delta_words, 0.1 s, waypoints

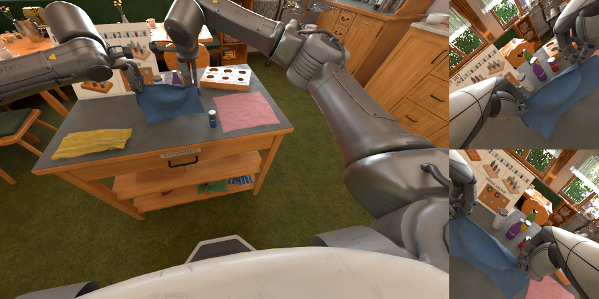R -140 303 563, 0 100 0, -24 0 97, 0, tips 18 49 131, 25 62 134, 9 55 137, -11 53 131. L -315 303 508, 0 100 0, 11 0 -99, 0, tips 21 -62 130, 25 -76 135, 6 -71 133, -11 -73 131. Base. Camera 1254, 0 79 62, 100 0 0

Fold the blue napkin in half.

R right 3 down 20 near 16 tipnear 1t502522489i498488495m497487493r500501500 L right 3 down 19 near 16 tipaway 0t501482490i498518495m500500500r500499500 B500500500
